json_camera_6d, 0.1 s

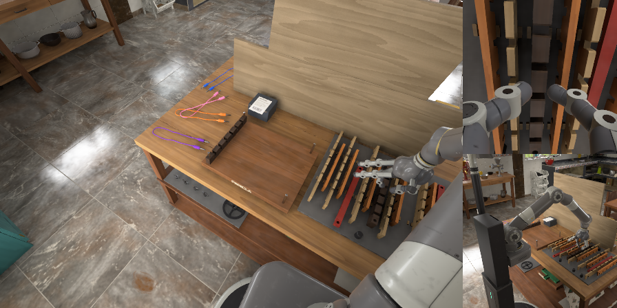R 613 127 881, -5 56 83, -84 -47 27, 18, tips 0 -22 176, 30 125 157, 0 20 178, -30 124 157. Base. Camera 872, 0 -59 -81
{"arm": {"position": [0.613, 0.127, 0.881], "rotation": [-0.545, 0.677, -0.494, -0.837, -0.474, 0.274], "gripper": 0.018, "thumb": [0.000, -0.022, 0.176], "index": [0.030, 0.125, 0.157], "middle": [0.000, 0.020, 0.178], "ring": [-0.030, 0.124, 0.157]}, "base": [0.000, 0.000, 0.000]}

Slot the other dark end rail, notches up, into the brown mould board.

{"arm": {"position": [0.613, 0.135, 0.894], "rotation": [-0.545, 0.678, -0.493, -0.837, -0.475, 0.272], "gripper": 0.018, "thumb": [0.000, -0.022, 0.176], "index": [0.030, 0.124, 0.157], "middle": [0.000, 0.020, 0.178], "ring": [-0.030, 0.125, 0.157]}, "base": [0.000, 0.000, 0.000]}
